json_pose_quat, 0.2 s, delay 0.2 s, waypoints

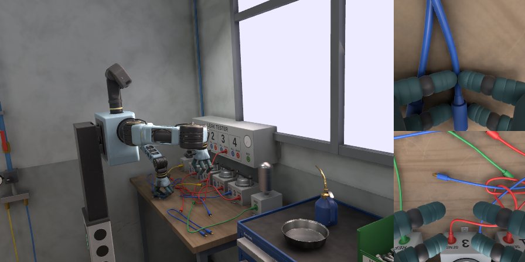R 398 -201 200, -1 0 -100, 1 100 0, 23, tips 18 -20 109, 19 20 109, -19 20 109, -19 -20 109. L 291 118 -8, 2 1 -100, 65 -76 0, 0, tips 19 6 109, 19 -10 109, -19 -14 108, -19 15 108. Base. Camera -234 -1498 674, 42 89 -17, 89 -44 -7
{"right": {"position": [0.398, -0.201, 0.200], "rotation": [0.005, -0.003, -1.000, 0.001], "gripper": 0.023, "thumb": [0.018, -0.020, 0.109], "index": [0.019, 0.020, 0.109], "middle": [-0.019, 0.020, 0.109], "ring": [-0.019, -0.020, 0.109]}, "left": {"position": [0.291, 0.118, -0.008], "rotation": [0.002, -0.937, -0.349, -0.010], "gripper": 0.000, "thumb": [0.019, 0.006, 0.109], "index": [0.019, -0.010, 0.109], "middle": [-0.019, -0.014, 0.108], "ring": [-0.019, 0.015, 0.108]}, "base": [0.000, 0.000, 0.000]}

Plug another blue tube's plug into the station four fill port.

{"right": {"position": [0.398, -0.201, 0.201], "rotation": [0.003, -0.003, -1.000, 0.002], "gripper": 0.024, "middle": [-0.019, 0.019, 0.109]}, "left": {"position": [0.290, 0.120, -0.011], "rotation": [0.003, -0.937, -0.350, -0.009], "thumb": [0.019, -0.001, 0.103], "index": [0.019, 0.001, 0.101], "middle": [-0.019, -0.003, 0.101], "ring": [-0.019, 0.004, 0.101]}}
